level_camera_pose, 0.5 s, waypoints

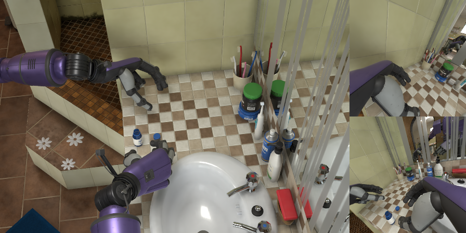R -162 1473 997, -24 63 74, 95 1 30, 54, tips 27 42 218, 41 122 219, 11 122 219, -18 70 116, -37 68 105. L -136 1498 1284, 64 69 -34, -38 -10 -92, 100, tips 26 -18 217, 42 -145 219, 11 -145 219, -18 -70 115, -37 -68 104. Camera 2458, -3 79 62, 100 4 0
R459868499476563574595501530054t500500500i500500500m500500500r500500500l500500500 L466874571564569466462490408100t500500500i500500500m500500500r500500500l500500500

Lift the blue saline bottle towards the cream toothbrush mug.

R453880520477563574596500529054l501500500 L511876588584554509511499401100
